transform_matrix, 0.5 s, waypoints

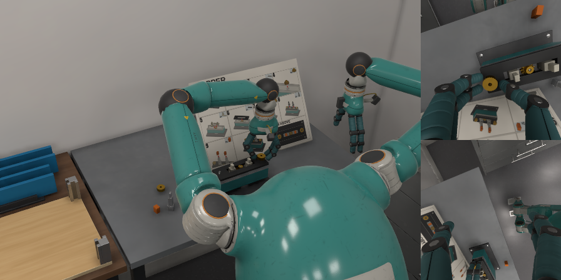R 336 -313 188, -1 0 -100, -98 18 1, 126, tips 0 -75 146, 12 74 147, -12 74 147. L 446 -84 98, 1 1 -100, 21 98 1, 27, tips 0 23 145, 12 -22 147, -12 -21 147. Base. Camera -696 543 1060, 76 -30 -57, -37 -93 0
right matrix: -0.176 -0.984 -0.006 0.336 -0.984 0.176 0.000 -0.313 0.001 0.006 -1.000 0.188; gripper: 0.126; thumb: 0.000 -0.075 0.146; index: 0.012 0.074 0.147; middle: -0.012 0.074 0.147
left matrix: -0.977 0.214 0.008 0.446 0.214 0.977 0.009 -0.084 -0.006 0.011 -1.000 0.098; gripper: 0.027; thumb: 0.000 0.023 0.145; index: 0.012 -0.022 0.147; middle: -0.012 -0.021 0.147
base: 0.000 0.000 0.000

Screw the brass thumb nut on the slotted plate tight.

left matrix: -0.992 0.127 0.004 0.447 0.127 0.992 0.011 -0.084 -0.003 0.012 -1.000 0.097; gripper: 0.018; thumb: 0.000 0.018 0.145; index: 0.012 -0.017 0.147; middle: -0.012 -0.016 0.147
